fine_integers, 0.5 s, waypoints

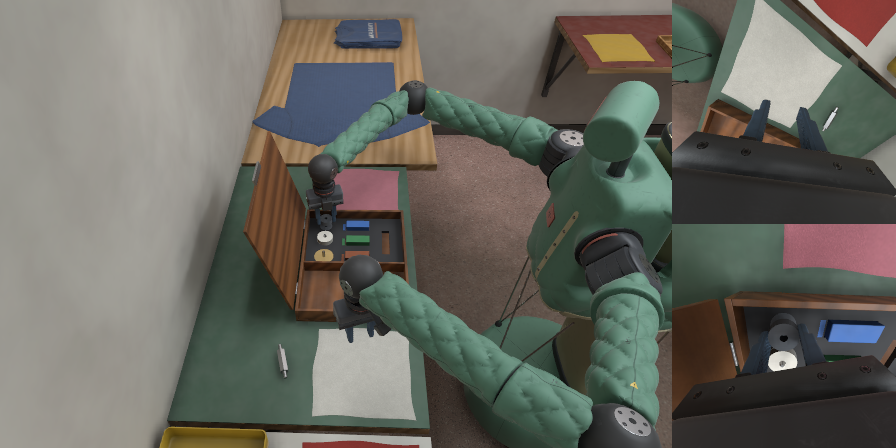R 815 -149 54, 0 0 -100, -96 -27 0, 38. L 695 379 201, 0 0 -100, 94 34 0, 38. Base. Camera 689 1015 1189, 6 -71 -70, -100 -5 -3
81537,-14939,5368,24996,-19004,-7,3846,69531,37857,20097,18064,25660,-30,3819,0,0,0

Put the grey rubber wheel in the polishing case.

81540,-14971,4168,24997,-19004,-12,2882,69557,37867,20077,18064,25661,-30,3819,-7,-7,-1
